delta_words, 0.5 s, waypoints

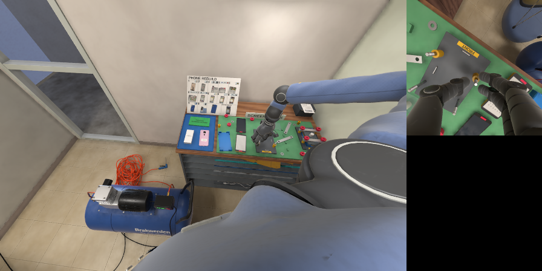R 369 805 578, 0 100 1, -91 1 -41, 17, tips 0 -21 177, 15 19 178, -15 19 178. Base. Head -28 52. Camera 878, 0 79 61, 100 0 0

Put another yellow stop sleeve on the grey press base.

R left 61 up 42 away 41 cw 2 open 1t500500500i500500500m500500500 B500500500 E500500
